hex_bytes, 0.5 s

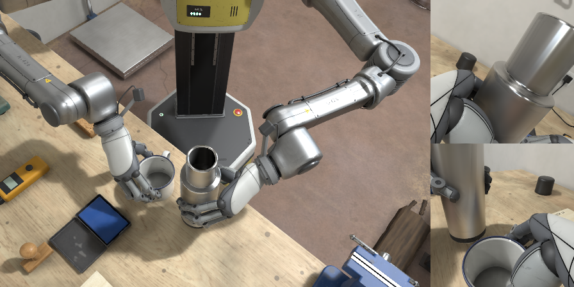R -90 752 380, 50 87 4, 6 1 -100, 74, tips 11 6 134, 25 97 136, 7 96 135, -11 92 131. L -5 665 309, -88 42 23, 26 0 97, 51, tips 13 -17 133, 24 -82 134, 6 -86 135, -11 -92 131. Camera 806, 6 84 54, 100 -7 0

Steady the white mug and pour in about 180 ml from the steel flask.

8007FC7FD8008008006DA8007F27FF80180D7FF80080080080080080097882775694858A89CA617F3801800800800800800800800800800800
